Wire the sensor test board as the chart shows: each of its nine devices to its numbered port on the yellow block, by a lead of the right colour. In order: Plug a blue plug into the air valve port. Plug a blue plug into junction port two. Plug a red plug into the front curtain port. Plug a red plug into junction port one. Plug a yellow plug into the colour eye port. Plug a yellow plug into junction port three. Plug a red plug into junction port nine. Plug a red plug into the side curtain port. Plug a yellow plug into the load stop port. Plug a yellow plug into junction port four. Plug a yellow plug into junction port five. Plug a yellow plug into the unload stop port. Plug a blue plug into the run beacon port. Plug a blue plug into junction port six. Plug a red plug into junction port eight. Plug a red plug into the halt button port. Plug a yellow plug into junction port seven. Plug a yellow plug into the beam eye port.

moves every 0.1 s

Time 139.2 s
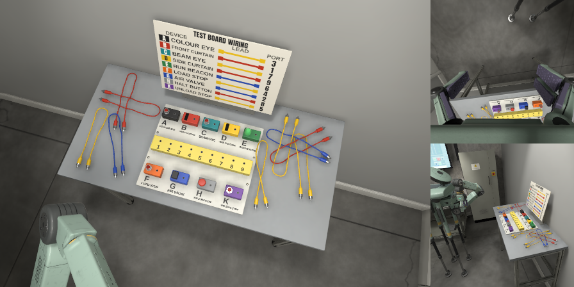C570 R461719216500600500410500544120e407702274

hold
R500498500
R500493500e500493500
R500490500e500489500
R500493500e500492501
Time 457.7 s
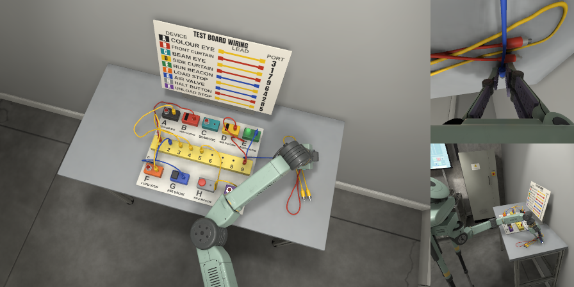C570 R588783339546586524501473596013e495762271

R499490498
R497479496501501500500
R487469496505506502500
R474465497510511504500
R462462499515517506500
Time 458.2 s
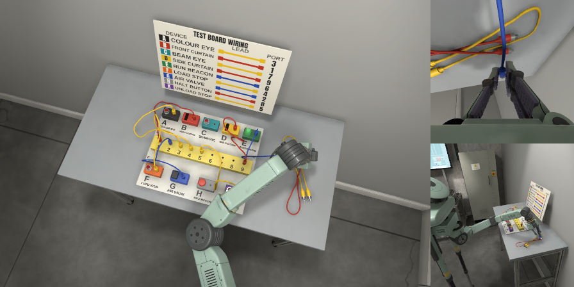C570 R583771338546585527510466593013e491756270

R454461501519523508500
R451462501522526511500e468489486
R451466501524527513500
R452474502525528514500
R449480502526528515500
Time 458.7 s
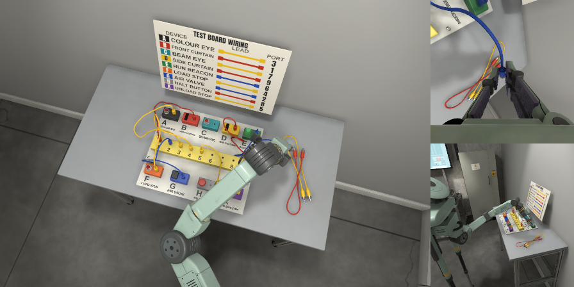C570 R559753339545580539553441561013e472751262

R448489502525527516500
R446494502525527518500
R447498501525526519500
R446500501525524520500
R441500502525524521500
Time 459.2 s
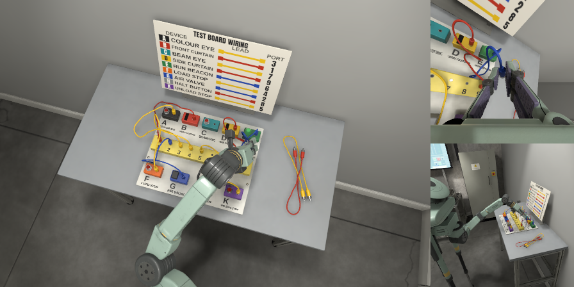C570 R526749340543571556588455489013e454756247

R440501501523522521500
R443509501520519520500
R449518501517516518500
R465527501512511513500
R482532500508506508500
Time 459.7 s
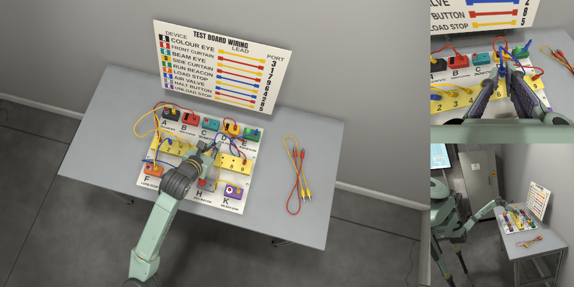C570 R498756340541563566587495450013e444767231

R495529500504503504500
R499521500
R500511500
R500504500
hold
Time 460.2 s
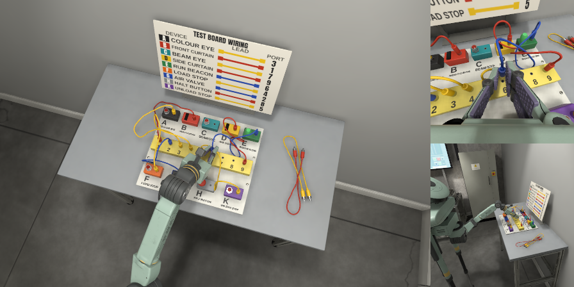C570 R497766341541562567585500448013e444774228

hold
R500504498501500500500
R499508496502500500500
R499509497
R500508499
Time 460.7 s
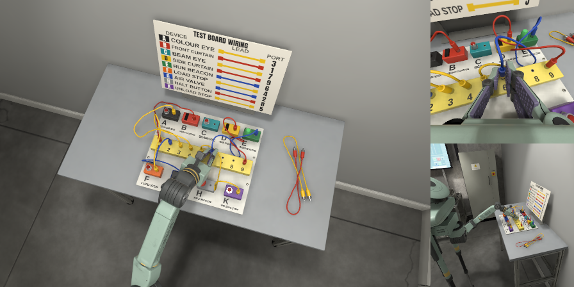C570 R496769339541561568585501448013e444777225

R501507500
R500506500
R500504500500500500500
hold
hold
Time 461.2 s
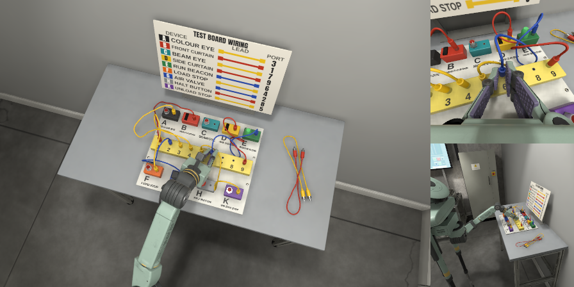C570 R497770339541561568585501448013e444779225

R500506500500500500500
R500509500501500499500
R501512500
R501513501
R501513501e504506501
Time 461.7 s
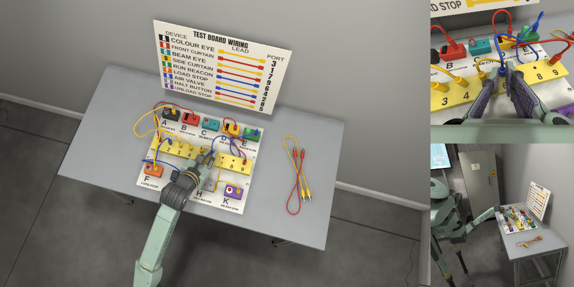C570 R496772339542558570585502448013e444782223

hold
R501506501
R501503501
R501501500
R500499500
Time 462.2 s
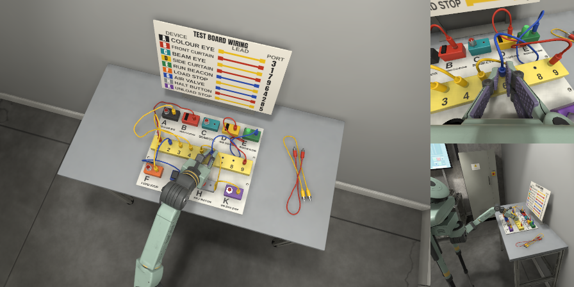C570 R496772339541559569585501448013e445782224

hold
hold
R500499500500500500510
R500499500500500500506
hold
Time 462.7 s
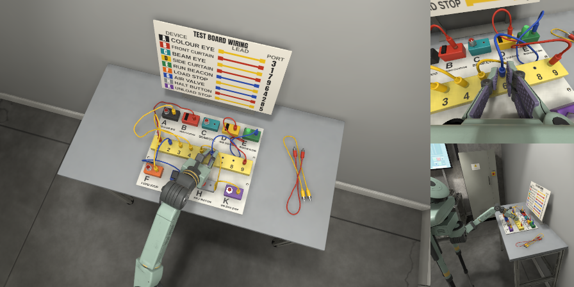C570 R496772339541560569585501448019e445781224

hold
R498497496
R494490489
R493480484500501501500
R495471482501502504500
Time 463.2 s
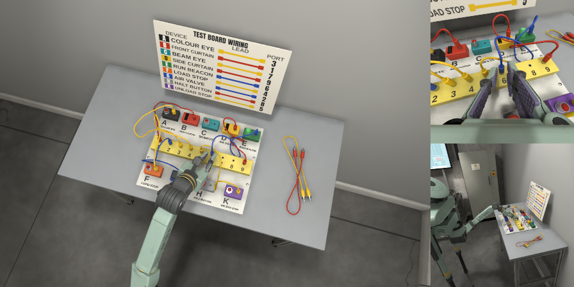C570 R494766334541560569585502447019e443780222

R506464486504506511505
R523461494508512520500
R537467501510517527500
R545480504511520531500
R546492504510521532500
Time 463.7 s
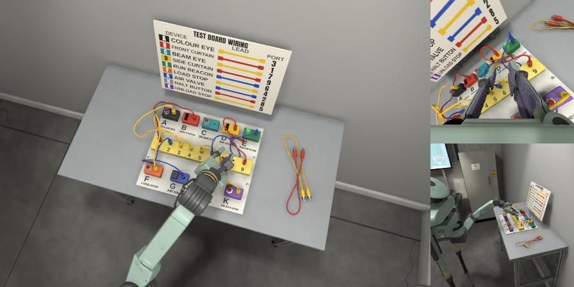C570 R511750332532565569556546431024e442760230

R544498504510521532500
R541500503509521531500
R540500503508522531500
R537500503507522531500
R536501503506522531500
